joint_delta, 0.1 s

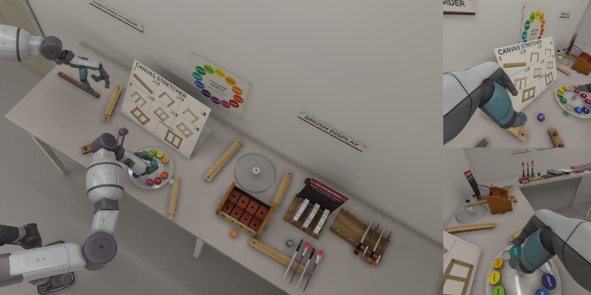R joints 78 12 -88 88 21 -107 164, 762 59 106, 60 12 -79, 18 -98 -1, 15, tips 21 32 153, 23 80 156, 9 54 84. L joints 92 84 -94 100 112 -31 17, 652 460 222, 5 -59 -81, -100 -8 0, 31, tips 21 -23 154, 22 -93 155, 9 -54 93. Torso joints 547. Base. Camera 652 -585 1682, 25 35 -90, 91 -40 10

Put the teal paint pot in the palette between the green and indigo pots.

R482462488497490480520485t501507499i501493499m500500501 L500500500500500500500499t500500500i500500500m500500500 B500500500
